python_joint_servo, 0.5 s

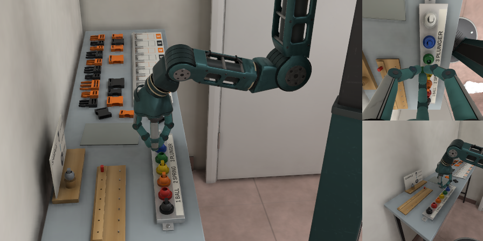R joints -42 -9 115 -25 -75 -141, 332 165 72, 0 0 -100, -100 -4 0, 6, tips 0 -12 152, 10 6 152, -9 5 151. Torso joints 769. Base. Camera -186 1033 738, 39 -77 -51, -89 -46 0
arm.servo_j([-0.728, -0.150, 2.014, -0.435, -1.314, -2.460])
arm.gripper.move(0.006)
arm.move_thumb(0.000, -0.012, 0.152)
arm.move_index(0.010, 0.006, 0.152)
arm.move_middle(-0.009, 0.005, 0.151)
torso.move(0.769)
base.move(0.000, 0.000, 0.000)

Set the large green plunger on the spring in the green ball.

arm.servo_j([-0.703, -0.203, 2.048, -0.417, -1.288, -2.485])
arm.gripper.move(0.000)
arm.move_thumb(0.000, -0.007, 0.150)
arm.move_index(0.005, 0.003, 0.150)
arm.move_middle(-0.007, 0.004, 0.149)
